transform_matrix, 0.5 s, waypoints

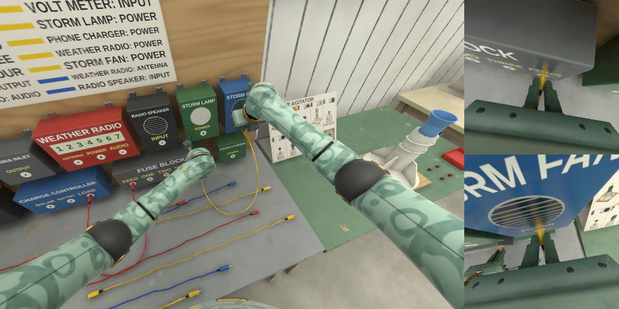R 652 -39 1048, 53 19 -83, 34 -94 0, 11. L 585 140 879, 53 21 -82, 35 -94 -1, 11. Base. Head 0 47. Camera 116 0 1477, 68 0 -74, 0 -100 0
right matrix: 0.780 0.341 0.526 0.652 0.285 -0.940 0.187 -0.039 0.558 0.004 -0.830 1.048; gripper: 0.011
left matrix: 0.769 0.354 0.533 0.585 0.288 -0.935 0.207 0.140 0.571 -0.005 -0.821 0.879; gripper: 0.011
base: 0.000 0.000 0.000
head: 0.000 0.826

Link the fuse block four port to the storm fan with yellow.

right matrix: 0.774 0.340 0.533 0.651 0.282 -0.940 0.191 -0.039 0.567 0.003 -0.824 1.047; gripper: 0.023
left matrix: 0.765 0.352 0.539 0.584 0.286 -0.936 0.205 0.140 0.577 -0.003 -0.817 0.879; gripper: 0.023
